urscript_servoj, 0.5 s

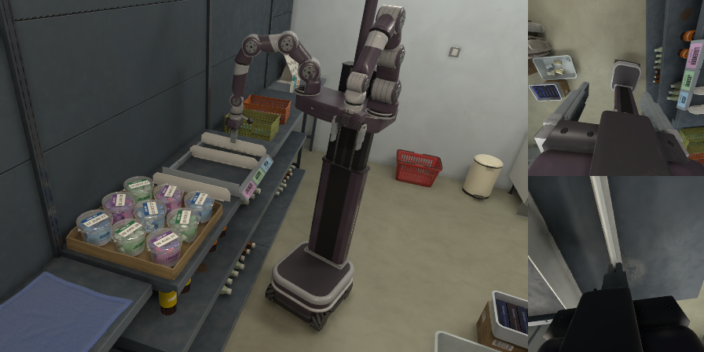R joints 59 46 42 87 -4 4 15, 234 -483 69, 0 -2 -100, -94 -34 0, 2. L joints 2 20 1 121 0 37 -2, 399 197 342, 0 0 -100, 0 -100 0, 94. Torso joints 974. Base. Camera 1664 713 905, -72 -49 -49, -60 79 9
servoj([1.0350, 0.8033, 0.7255, 1.5144, -0.0759, 0.0772, 0.2615]) # right
rq_move(249) # right
servoj([0.0295, 0.3567, 0.0247, 2.1115, 0.0006, 0.6495, -0.0301]) # left
rq_move(0) # left
set_torso([0.974])
set_base([0.000, 0.000, 0.0000])

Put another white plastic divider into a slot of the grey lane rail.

servoj([1.0387, 0.8787, 0.7039, 1.4679, -0.0165, 0.0892, 0.1995]) # right
rq_move(254) # right
servoj([0.0308, 0.3559, 0.0250, 2.1126, 0.0011, 0.6487, -0.0318]) # left
set_base([0.000, 0.000, 0.0001])
